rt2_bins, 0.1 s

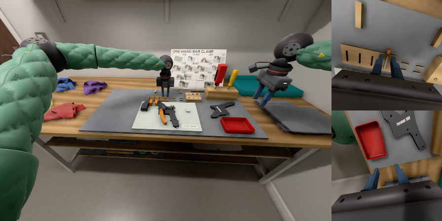R 593 -401 155, 0 0 -100, 100 0 0, 43. L 811 41 37, 0 1 -100, 0 -100 -1, 22. Base. Head 3 38. Camera 147 1 435, 78 4 -63, 5 -100 0

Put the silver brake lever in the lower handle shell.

0 128 128 128 128 128 128 154 128 128 128 128 128 128 255 128 128 128 128 128
